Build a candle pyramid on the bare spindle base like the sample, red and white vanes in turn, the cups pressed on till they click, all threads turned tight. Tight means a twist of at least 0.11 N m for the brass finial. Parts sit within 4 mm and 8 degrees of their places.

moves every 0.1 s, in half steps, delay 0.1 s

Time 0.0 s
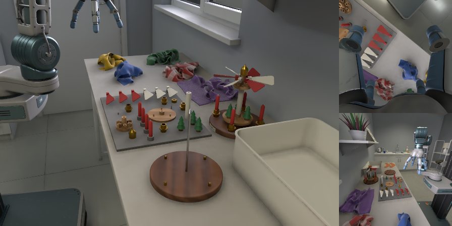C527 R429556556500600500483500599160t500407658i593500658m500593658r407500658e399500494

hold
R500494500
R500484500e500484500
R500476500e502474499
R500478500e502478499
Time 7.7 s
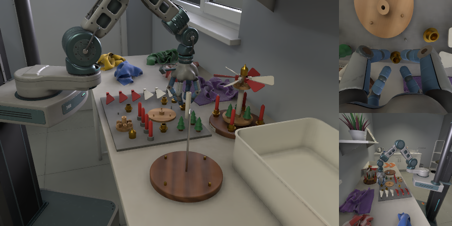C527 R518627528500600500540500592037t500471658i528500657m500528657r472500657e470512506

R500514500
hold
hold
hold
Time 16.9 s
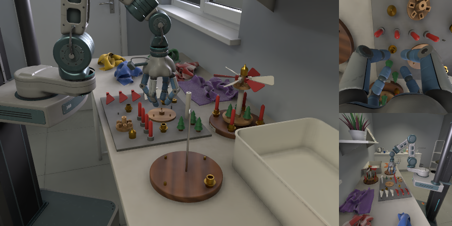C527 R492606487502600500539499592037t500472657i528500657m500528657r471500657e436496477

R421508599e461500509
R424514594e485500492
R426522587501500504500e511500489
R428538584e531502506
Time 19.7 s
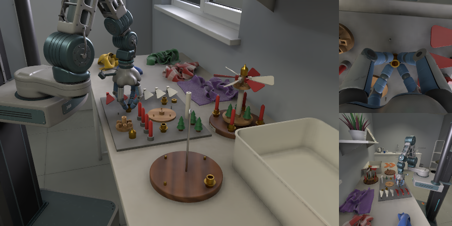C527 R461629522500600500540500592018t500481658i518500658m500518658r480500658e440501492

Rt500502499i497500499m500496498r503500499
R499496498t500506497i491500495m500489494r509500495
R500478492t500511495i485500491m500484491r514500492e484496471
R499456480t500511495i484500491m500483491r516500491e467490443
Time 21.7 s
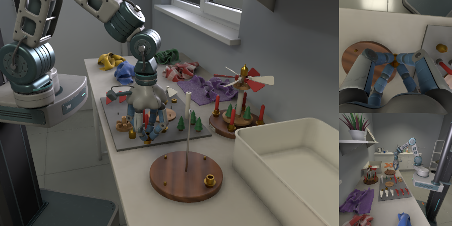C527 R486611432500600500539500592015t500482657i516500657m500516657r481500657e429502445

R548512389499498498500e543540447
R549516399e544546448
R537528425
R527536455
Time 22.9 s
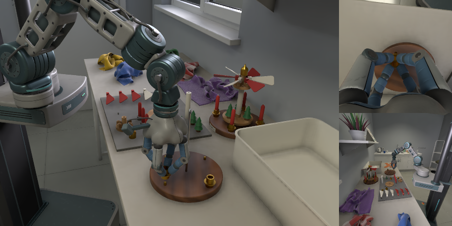C527 R499619405501600500537500593015t500482657i516500657m500516657r481500657e443515431

Ri485499492m499485492r515499492
hold
hold
R501512502
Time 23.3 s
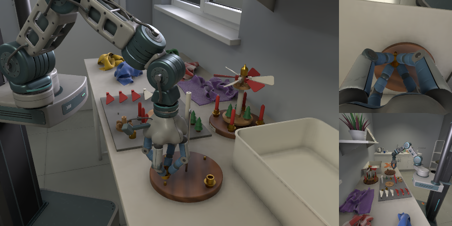C527 R499619405501600500537500593015t500482657i516500657m500516657r481500657e443515431

R499526504
R499526504
R501518502
R500516500
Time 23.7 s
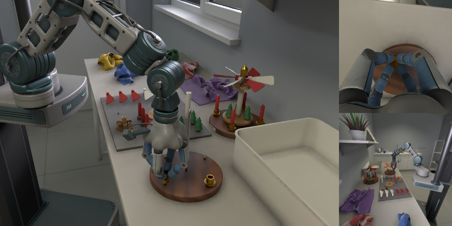C527 R499623406500600500537500593015t500482657i516500657m500516657r481500657e445516430

R500516500
R500520500
R500524500
R500532500501500502500
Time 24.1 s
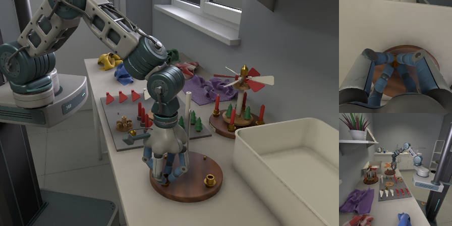C527 R499626406501600500538500593015t500483657i516500657m500516657r482500656e446518430

R500538500m500484492
R500520500
R500504500
R500494500
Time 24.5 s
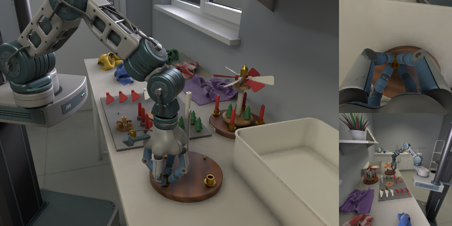C527 R499627406500600500537500593015t500483657i516500656m500516657r482500656e447518430

R500486500
hold
R500488500
hold
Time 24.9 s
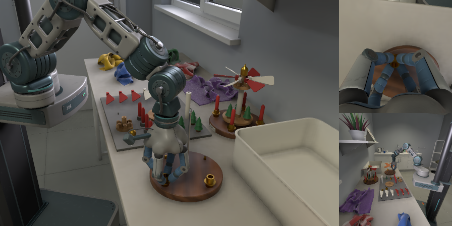C527 R499626406500600500537500593015t500482657i516500657m500517657r481500657e446517430

hold
R500496500t500507496i489500494m500487493r512500494
R500498500t500502499i496500498m500496498r504500498
Rt500499500i501500500m500501500r499500500
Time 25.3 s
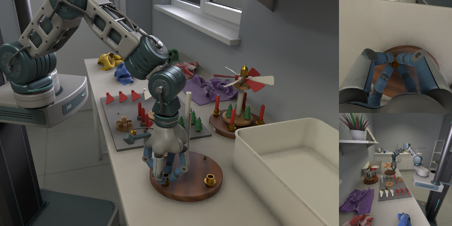C527 R499626406500600500537500593016t500482657i516500657m500517657r481500657e446517430

Rt500497500i503500500m500503500r497500500
Rt500495500i505500500m500505500r495500500
Rt500492500i510500500m500510500r491500500
Rt500494500m500508500r495500500
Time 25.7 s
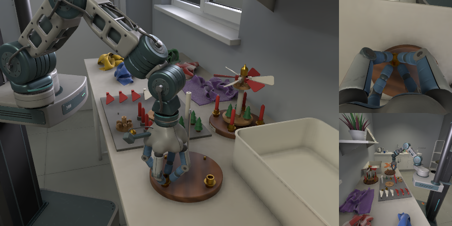C527 R499625406500600500537500593027t500476657i522500657m500522658r476500657e446517430

R498502501i506500500
Ri502500500
R498502499
R498502499
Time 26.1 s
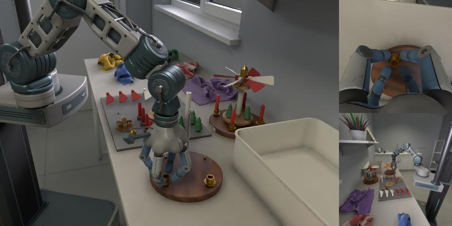C527 R499626406500600500537500593036t500473657i527500657m500527657r473500657e446517430

hold
hold
R499482502t500499500i501500500m500501500r499500500
R496464507500502500500
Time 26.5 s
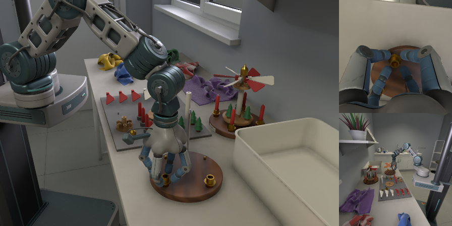C527 R498626406500600500538500593036t500473657i527500657m500528657r473500657e446517430

R484454533500504500500
R474456563500504500500
R470464593500504500500
R473474611500504500500
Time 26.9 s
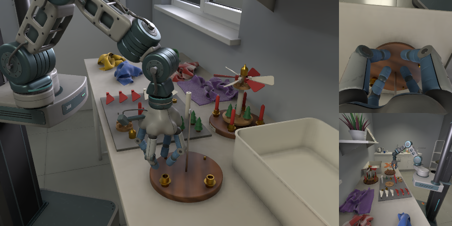C527 R494616415500600500540500592038t500472657i528500657m500528658r472500657e440511435

R488482622501500502500
R508486625501496502500
R522488625501492502500e509494547
R526490624502492501500
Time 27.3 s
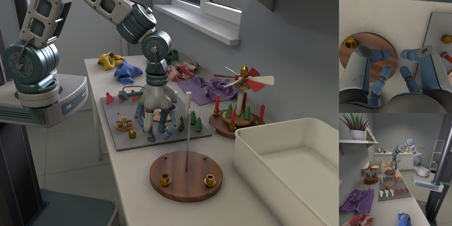C527 R493612441500600499539501592038t500472657i528500657m500528658r472500657e435504447

R523496622502492501500
R524504624502492499500
R514518619500492500500
R500532606500492500500
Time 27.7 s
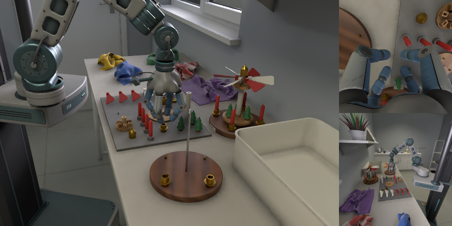C527 R498612468500600500534500594038t500472657i528500657m500528658r472500657e440504457

R496544576502492499500
R493546543502494499500
R496530516
R499510504
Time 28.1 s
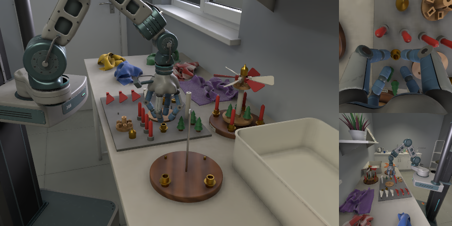C527 R497622482500600500529500596038t500472657i528500657m500528658r472500657e447507467

hold
hold
hold
hold
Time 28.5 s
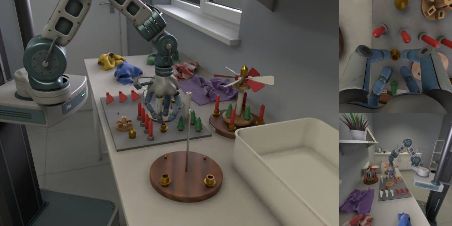C527 R497622482500600500529500596038t500472657i528500657m500528658r472500657e447507467

R499498498
R501498498
hold
hold
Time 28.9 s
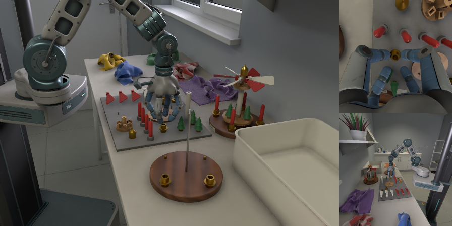C527 R497621482500600500529500596038t500472657i528500657m500528658r472500657e447506467

hold
R500516500
R500532500
R502534499
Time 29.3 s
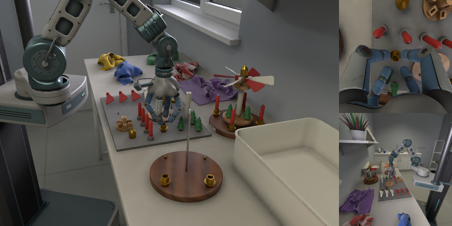C527 R498625482500600500529500596038t500472657i528500657m500528658r472500657e449508467

R500526500
R500514500
hold
R500500500
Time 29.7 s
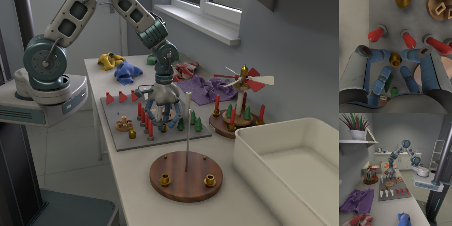C527 R498629482500600500529500596038t500472657i528500657m500528658r472500657e452509468

hold
Rt500504500i496500500m500495500r504500500
R500502500
Rt500504500i496500500m500495500
